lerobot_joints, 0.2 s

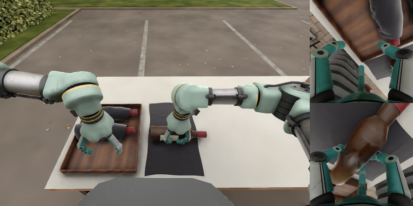R joints 82 29 -96 110 109 -95 -73, 439 -81 854, -1 7 -100, -100 -7 0, 50, tips 0 -52 146, 15 17 143, -19 15 144. L joints 102 42 -105 134 -117 95 62, 359 169 944, 0 1 -100, 100 0 0, 88, tips 0 52 147, 45 -26 146, -45 -26 147. Torso joints 359. Base. Head 0 45. Camera 108 1 1396, 70 0 -71, 0 -100 0
{"right_j1.pos": 81.5, "right_j2.pos": 28.8, "right_j3.pos": -96.0, "right_j4.pos": 110.3, "right_j5.pos": 108.7, "right_j6.pos": -95.0, "right_j7.pos": -72.9, "right_grip.pos": 35, "right_thumb_x.pos": 0.0, "right_thumb_y.pos": -51.6, "right_thumb_z.pos": 146.2, "right_index_x.pos": 15.3, "right_index_y.pos": 17.4, "right_index_z.pos": 142.8, "right_middle_x.pos": -18.6, "right_middle_y.pos": 14.8, "right_middle_z.pos": 143.9, "left_j1.pos": 101.7, "left_j2.pos": 42.1, "left_j3.pos": -104.8, "left_j4.pos": 134.1, "left_j5.pos": -117.4, "left_j6.pos": 95.2, "left_j7.pos": 61.8, "left_grip.pos": 62, "left_thumb_x.pos": 0.0, "left_thumb_y.pos": 52.3, "left_thumb_z.pos": 146.7, "left_index_x.pos": 45.2, "left_index_y.pos": -25.9, "left_index_z.pos": 146.4, "left_middle_x.pos": -45.0, "left_middle_y.pos": -26.0, "left_middle_z.pos": 146.5, "t1.pos": 359.1, "forward.pos": 0.0, "left.pos": 0.0, "turn_left.pos": 0.0, "pan.pos": 0.1, "tilt.pos": 44.9}

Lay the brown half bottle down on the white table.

{"right_j1.pos": 81.6, "right_j2.pos": 28.8, "right_j3.pos": -96.0, "right_j4.pos": 110.5, "right_j5.pos": 108.5, "right_j6.pos": -95.0, "right_j7.pos": -72.7, "right_grip.pos": 24, "right_thumb_x.pos": 0.0, "right_thumb_y.pos": -18.7, "right_thumb_z.pos": 138.4, "right_index_x.pos": 13.3, "right_index_y.pos": -6.4, "right_index_z.pos": 136.0, "right_middle_x.pos": -18.7, "right_middle_y.pos": -3.9, "right_middle_z.pos": 139.5, "left_j1.pos": 101.7, "left_j2.pos": 42.1, "left_j3.pos": -104.8, "left_j4.pos": 134.1, "left_j5.pos": -117.4, "left_j6.pos": 95.2, "left_j7.pos": 61.9, "left_grip.pos": 62, "left_thumb_x.pos": 0.0, "left_thumb_y.pos": 52.1, "left_thumb_z.pos": 146.8, "left_index_x.pos": 45.2, "left_index_y.pos": -26.2, "left_index_z.pos": 146.2, "left_middle_x.pos": -45.2, "left_middle_y.pos": -26.6, "left_middle_z.pos": 146.3, "t1.pos": 359.2, "forward.pos": 0.0, "left.pos": 0.1, "turn_left.pos": 0.0, "pan.pos": 0.2, "tilt.pos": 44.9}
